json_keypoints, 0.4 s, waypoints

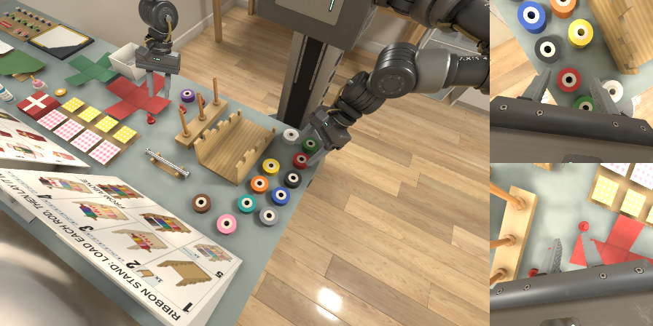R 581 -218 925, 37 5 -93, 57 -80 19, 34. L 473 229 885, 36 -28 -89, -61 -79 0, 66. Camera 903 304 1437, -45 -29 -84, -58 81 3
{"right": {"points": [536.3, -223.8, 1036.2, 565.6, -196.6, 919.9, 596.3, -239.3, 930.0]}, "left": {"points": [429.2, 262.2, 992.0, 446.8, 194.8, 885.3, 499.0, 262.9, 885.4]}}

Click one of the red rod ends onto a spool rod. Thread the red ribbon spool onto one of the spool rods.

{"right": {"points": [569.3, -252.8, 997.2, 619.3, -219.4, 889.9, 627.3, -272.4, 890.5]}, "left": {"points": [429.1, 262.3, 992.0, 446.6, 194.8, 885.3, 498.8, 262.9, 885.3]}}
